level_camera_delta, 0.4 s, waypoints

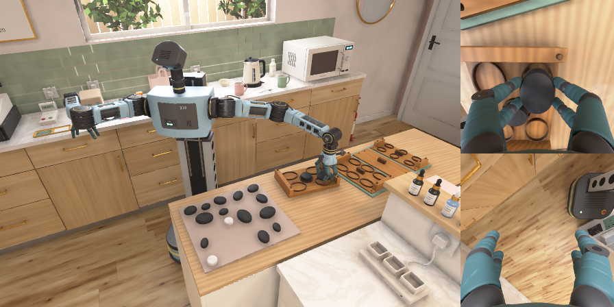R -861 734 1389, 0 100 0, 99 0 -15, 112, tips 19 -66 131, 19 66 131, -19 66 131, -19 -66 131. L 441 851 1100, 0 100 0, 28 0 -96, 43, tips 19 30 131, 19 -30 131, -19 -30 131, -19 31 131. Base. Camera 916, -2 54 84, 100 4 0

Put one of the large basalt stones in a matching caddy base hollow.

R500500500500500500500 L498513500500501500486t499487497i500520494m500522494r500479495 B500500500
